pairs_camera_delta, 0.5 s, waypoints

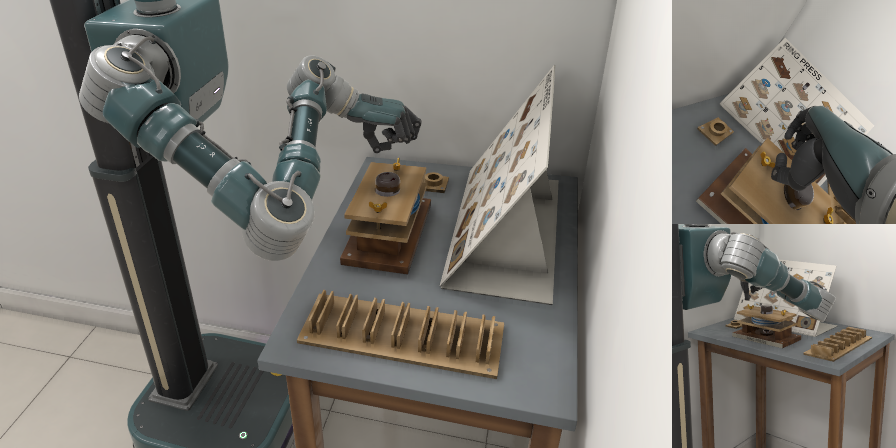R 124 -149 1285, 38 77 51, 93 -29 -24, 13, tips 17 27 107, 17 67 108, 6 43 74, -10 40 66, -22 39 59. Base. Camera 1540, -5 -83 -56

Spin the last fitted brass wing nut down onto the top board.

position x=+0 y=+0 z=+0 rotation rx=+0.1 ry=+0.0 rz=+0.0 grip=+19 thumb thumb_x=+44 thumb_y=+74 thumb_z=-31 index index_x=+7 index_y=+76 index_z=-10 middle middle_x=-5 middle_y=+107 middle_z=+31 ring ring_x=-8 ring_y=+102 ring_z=+34 little little_x=-19 little_y=+73 little_z=+35 | base forward=+0 left=+0 turn_left=+0.0
